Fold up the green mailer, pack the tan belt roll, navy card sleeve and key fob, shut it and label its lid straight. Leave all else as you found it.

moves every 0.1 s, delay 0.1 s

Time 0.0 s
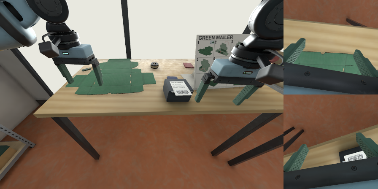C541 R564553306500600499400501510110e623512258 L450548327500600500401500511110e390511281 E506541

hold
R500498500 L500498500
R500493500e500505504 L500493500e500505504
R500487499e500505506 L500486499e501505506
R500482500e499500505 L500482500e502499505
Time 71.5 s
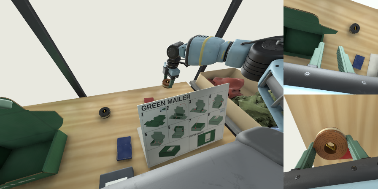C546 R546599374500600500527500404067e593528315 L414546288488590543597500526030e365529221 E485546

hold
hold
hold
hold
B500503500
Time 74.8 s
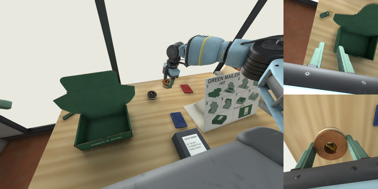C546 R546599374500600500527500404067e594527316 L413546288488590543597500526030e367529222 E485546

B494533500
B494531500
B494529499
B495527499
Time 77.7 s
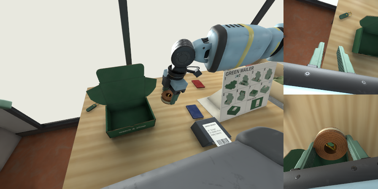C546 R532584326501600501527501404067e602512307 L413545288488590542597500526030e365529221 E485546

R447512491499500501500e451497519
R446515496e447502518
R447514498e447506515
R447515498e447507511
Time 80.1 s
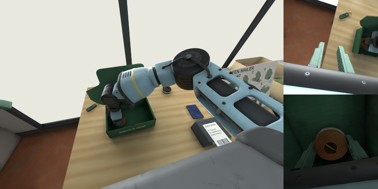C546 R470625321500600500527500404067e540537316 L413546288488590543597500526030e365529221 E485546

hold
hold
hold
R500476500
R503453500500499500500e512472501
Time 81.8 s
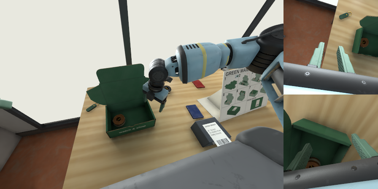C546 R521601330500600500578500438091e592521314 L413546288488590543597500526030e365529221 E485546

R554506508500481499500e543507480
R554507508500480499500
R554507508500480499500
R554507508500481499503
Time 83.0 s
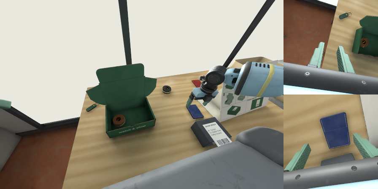C546 R588616340500600500599500515098e635537284 L413545288488590543597500526030e365529221 E485546

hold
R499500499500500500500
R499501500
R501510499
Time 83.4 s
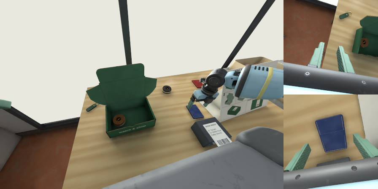C546 R588617340500600500599500515098e636537284 L413545288488590543597500526030e365529221 E485546

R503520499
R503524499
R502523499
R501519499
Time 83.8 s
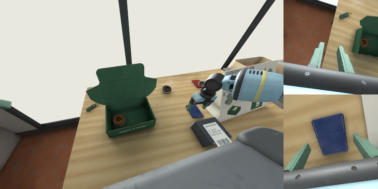C546 R589624340500600500599500516098e635539285 L413545288488590543597500526030e365529221 E485546

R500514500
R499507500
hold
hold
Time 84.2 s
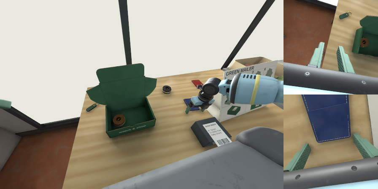C546 R589629340500600500599500515098e634540287 L413545288488590543597500526030e365529221 E485546

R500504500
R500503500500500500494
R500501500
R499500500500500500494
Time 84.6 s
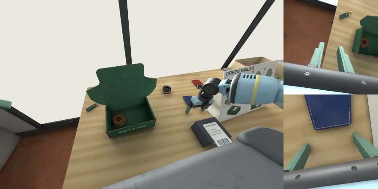C546 R589629340500600500599500515092e634540287 L413545288488590543597500526030e365529221 E485546

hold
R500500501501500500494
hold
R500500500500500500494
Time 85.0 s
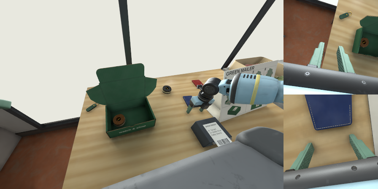C546 R589629339500600500599500515081e634540286 L413545288488590543597500526030e365529221 E485546

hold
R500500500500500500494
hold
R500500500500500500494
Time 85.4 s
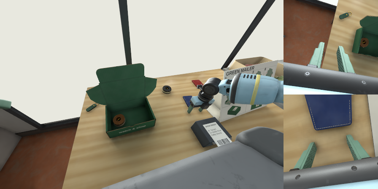C546 R589629339500600500599500515069e634540286 L413545288488590543597500526030e365529221 E485546

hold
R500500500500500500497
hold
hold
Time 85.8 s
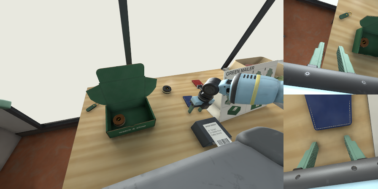C546 R589629339500600500599500515060e634540286 L413545288488590543597500526030e365529221 E485546

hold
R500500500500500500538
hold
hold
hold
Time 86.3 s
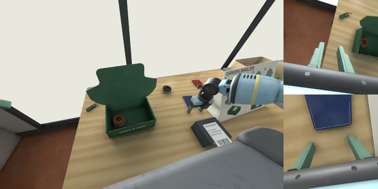C546 R589629339500600500599500515082e634540286 L413545288488590543597500526030e365529221 E485546

hold
hold
R500495500
R500484500
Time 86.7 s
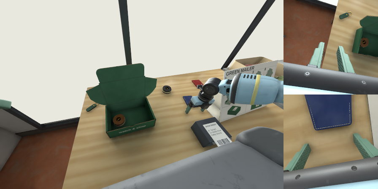C546 R589628339500600500599500515098e634540286 L413545288488590543597500526030e365529221 E485546

R500474500
R500471500
R500477499
R500489500
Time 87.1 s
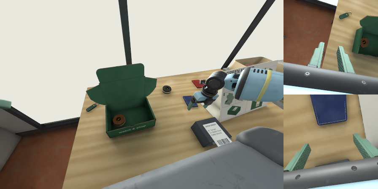C546 R589617339500600500599500516098e636539283 L413545288488590543597500526030e365529221 E485546

hold
hold
R500500500
R500500506503501500497
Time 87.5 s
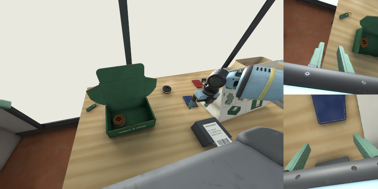C546 R589616339500600500599500516098e636539283 L413545288488590542597500526030e365529221 E485546

R499501518510502501500
R499502527515502502496
R500502530517503502500
R501502531517503502497
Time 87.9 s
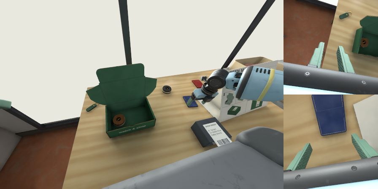C546 R589617349498598519599499512091e637539283 L413545288488590543597500526030e365529221 E485546

R500502531517503502500
R499501525514502502500
R499500512
R500500503
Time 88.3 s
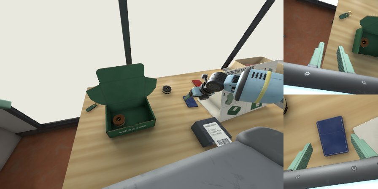C546 R589618359497593536600500509088e636540283 L413545287488590543597500526030e365529221 E485546

R500500500501500500500
hold
hold
R500514499
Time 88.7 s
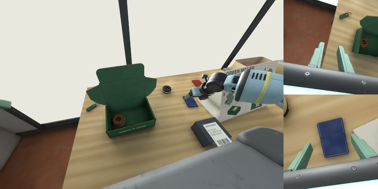C546 R589618359497593537600500509088e637541283 L413545288488590543597500526030e365529221 E485546

R499527499
R500527499
R500520500
R500511499
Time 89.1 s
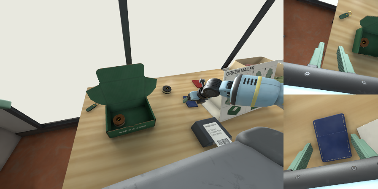C546 R589627359497593537600500509088e635542285 L413545287488590542597500526030e365529221 E485546

hold
hold
R500502499499500500494
R500501499e500496500
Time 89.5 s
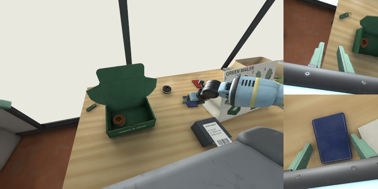C546 R589628359497592538600500509087e635543285 L413545288488590543597500526030e365529221 E485546

R500501500499500500494
hold
R500501500500500500494
hold
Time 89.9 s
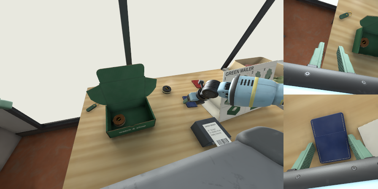C546 R589628359497593537600500509071e634543286 L413546288488590542597500526030e365529221 E485546

R500501500500500500494
hold
R500501500500500500494
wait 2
R495480498500502500500
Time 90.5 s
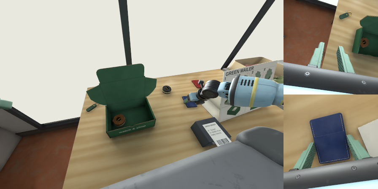C546 R589628359497593537600500509071e634543286 L413546288488590543597500526030e365529221 E485546

R488461496500504500500
R477456492500510500500
R467465488500515500500
R461470486500517500500e486488519
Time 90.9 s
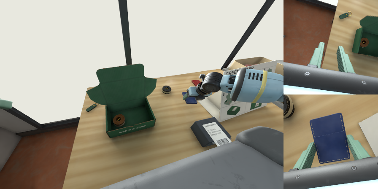C546 R581614357501593537600500498071e635540285 L413546288488590543597500526030e365529221 E485546

R460472485500518501500e479486524
R460473485500518500500e476485526
R459473485499518500500e470484529
R459474485499518500500
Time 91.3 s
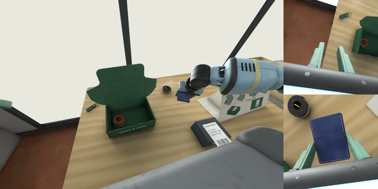C546 R564602350511593536596500472071e627535294 L413546288488590543597500526030e365529221 E485546

R459473484500518501500
R460472484500518501500
R460474484499519500500
R457478485499519500500e454482522
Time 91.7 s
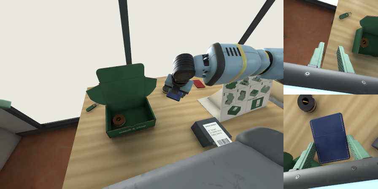C546 R545588342521593531583500444071e608526308 L413545287488590543597500526030e365529221 E485546

R455484485500518500500e450485520
R454496485500518500500e448491518
R453508485500518501500
R453516488500518501500
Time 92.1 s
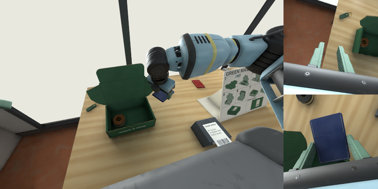C546 R525586336529593525565500424071e585522316 L413546288488590543596500526030e365529221 E485546

R455523489500518500500
R456524489500518500500
R456524488500517501500e450516503
R456524488500517501500e451515499
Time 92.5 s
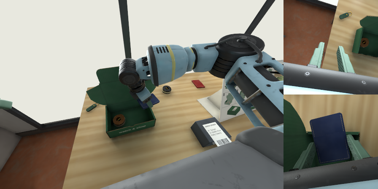C546 R506596331534593516542500409071e562529319 L413545288488590542597500526030e365529221 E485546

R459523489500517501500e454515496
R474513494500511501500e472512497
R492505498e491505499
hold
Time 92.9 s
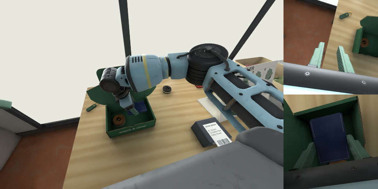C546 R494602328536593510527500404071e550534318 L413545288488590542597500526030e365529221 E485546

hold
R500501500
hold
hold
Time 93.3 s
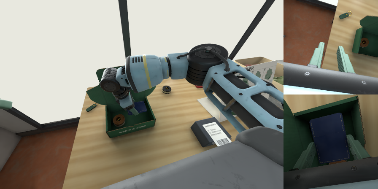C546 R494602328536593510527500404071e550534318 L413546288488590542597500526030e365529221 E485546

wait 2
R499515500
R498531500
R499538500
R500536501
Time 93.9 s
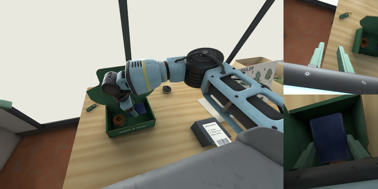C546 R494609328536593510527500404071e548538318 L413546288488590543597500526030e365529221 E485546

R500533500
R500528500
R500522500e495509498
R500516500500500500515e496506499
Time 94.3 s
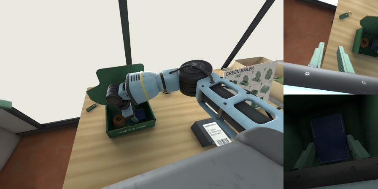C546 R494623328536593510527500404071e547546318 L413546288488590543597500526030e365529221 E485546

R500508500
hold
hold
hold
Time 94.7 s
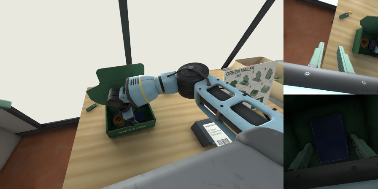C546 R494627328536593510527500404086e546548317 L413545288488590543597500526030e365529221 E485546

hold
hold
hold
R501500500
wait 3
R500477500 L497508507500492498500
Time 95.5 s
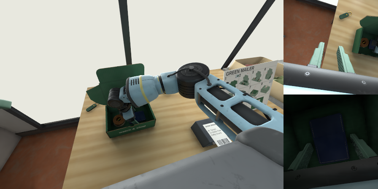C546 R494627328536593510527500404086e546548317 L413545288488590543597500526030e365529221 E485546

R501455500 L495516515499485496500
R507448500 L494520518499482495500
R516453499e520469503 L495520518499481496500
R529461499 L495519518499481496500
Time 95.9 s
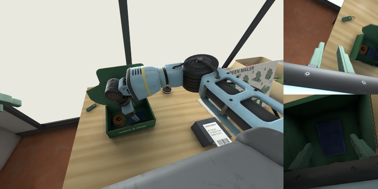C546 R495612328536593510527500404086e550540319 L412551293486591539590496543030e365531225 E485546

R541471498 L495519517499482495504
R548480498 L494520517499482495500
R550483498 L494519517499482496506
R551485497e550487494 L495519518500482496500
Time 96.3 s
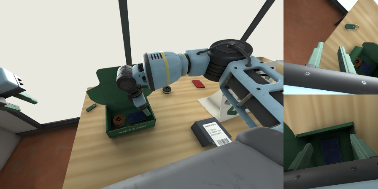C546 R514598327536593510527500404086e572529319 L409561301482593532572491569036e367534232 E485546

R551486497500500499500e549488491 L495519517500482496500
R551486498e550491487 L495519517499482495500e505505513
R551486498e552494484 L495520517499482495505
R551483499e550494480 L495517518500482496500
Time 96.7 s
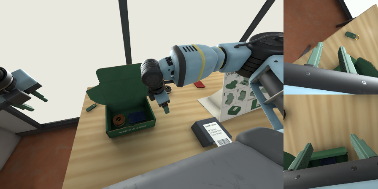C546 R533592326536593510527500404086e589526316 L407568307480595526553488584036e369536237 E485546

R551486497e549498477 L496521517499482496500
R551485498e548498473 L497519518499482496500
R547487498 L499520517499481495505
R529491498 L501520517499481495500
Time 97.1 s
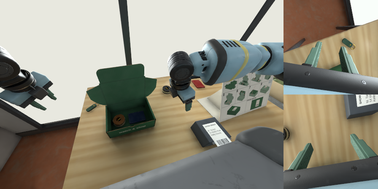C546 R558585325536593510527500404086e615525303 L405578317481596518524487596046e373541245 E485546

R510497499 L502519518499482496500
L503519519499482496500
L505519518500482495505
L508519517500482495500
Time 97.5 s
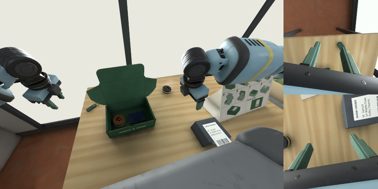C546 R563584325536593510527500404086e618525301 L406586324483598511495488599051e378545252 E485546

L509517518499482496500
L509518518499482496500
L509518518499482495504
L509518517500482495500
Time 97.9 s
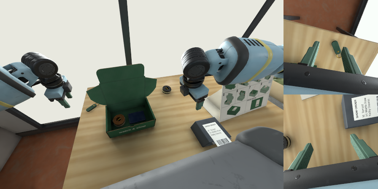C546 R563584325536593510527500404086e618525301 L410594332488599506467490594055e385549260 E485546

L509518518500482496500
L509518518499482496500
L510519518499482495500e518506515
L509519517500482495500
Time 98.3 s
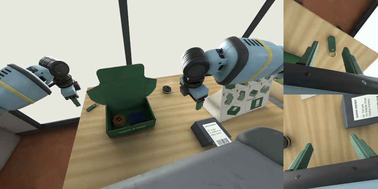C546 R563584325536593510527500404086e618525301 L413601339493600502445494584055e391552265 E485546

L508520516500482496500
L507528513499486497500
L506534510499491498500
L503523506500495499500
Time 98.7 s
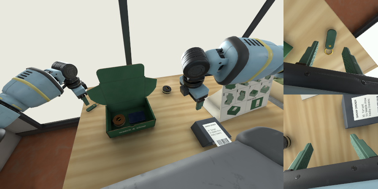C546 R563584325536593510527500404086e618525301 L417613346499600499425500566055e400558271 E485546

hold
L500500500501500500500
L500500500
L499502500
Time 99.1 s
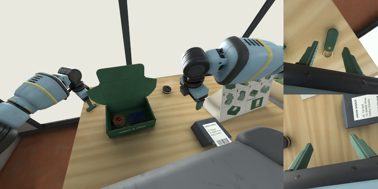C546 R563584325536593510527500404086e618525301 L418617347500600500423500564055e401559272 E485546

L499510500
L498520499
L499524499
L499522500500501500500
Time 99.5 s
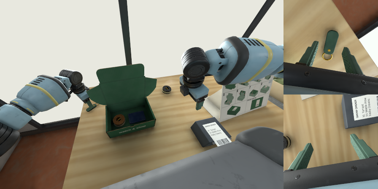C546 R563584325536593510527500404086e618525301 L417623347500600500423500564055e402562271 E485546

L500518500
L500513500
L499507500
hold
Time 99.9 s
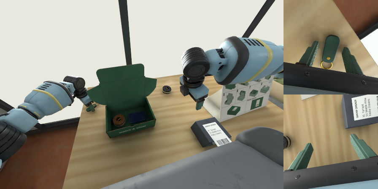C546 R563584325536593510527500404086e618525301 L417629347500600500424500565055e403564271 E485546

hold
L500503499500500500494
L500502500
L500502500500500500494
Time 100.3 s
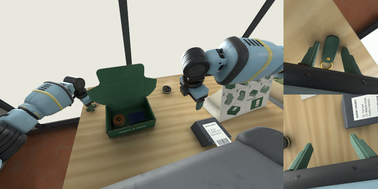C546 R563584325536593510527500404086e618525301 L417629347500600500424500565049e403564271 E485546

hold
L500502500500500500494
hold
L499502500500500500494
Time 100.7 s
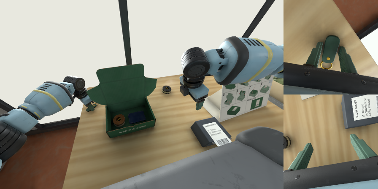C546 R563584325536593510527500404086e617525301 L417629347500600500424500565038e403564271 E485546

hold
L499502500500500500494
hold
L500502500500500500494
